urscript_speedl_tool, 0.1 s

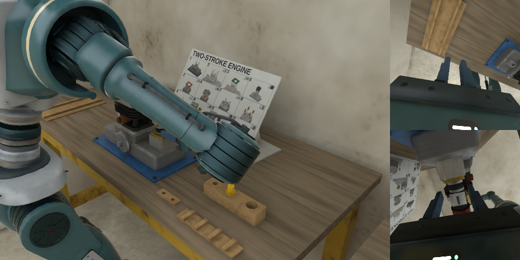R -63 487 925, -67 21 71, -73 0 -69, 54. L -483 357 1319, 1 100 0, 83 -1 -56, 22. Base. Camera 619, 0 46 89, 100 0 0

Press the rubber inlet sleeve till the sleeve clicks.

speedl(in_tool([0.000, -0.003, 0.007, 0.00, 0.00, 0.00]), a=5) # right
rq_move(129) # right
speedl(in_tool([0.000, 0.000, 0.000, 0.00, 0.00, 0.00]), a=5) # left
rq_move(205) # left
set_base([0.000, 0.000, 0.00])
